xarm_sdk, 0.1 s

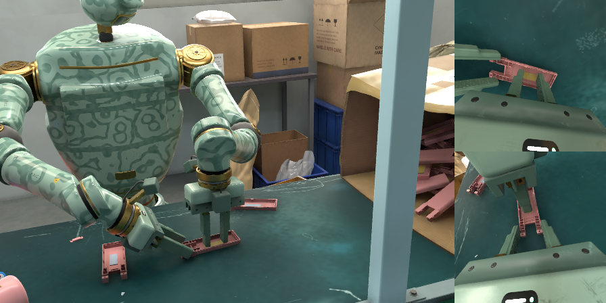R 641 78 18, -7 76 -64, 100 9 0, 43. L 634 149 15, 1 -5 -100, -12 99 -5, 27. Camera 1409 -29 481, -91 25 -33, 28 96 -5
right.set_servo_cartesian([640.7, 77.9, 18.2, -180.0, -50.2, 95.0])
right.set_gripper_position(333)
left.set_servo_cartesian([633.8, 148.8, 15.4, -177.1, 0.1, -172.9])
left.set_gripper_position(211)

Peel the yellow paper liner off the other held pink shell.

right.set_servo_cartesian([640.1, 78.7, 13.5, -179.5, -49.8, 94.7])
right.set_gripper_position(256)
left.set_servo_cartesian([633.3, 144.1, 13.7, -176.6, 0.3, -172.9])
left.set_gripper_position(173)
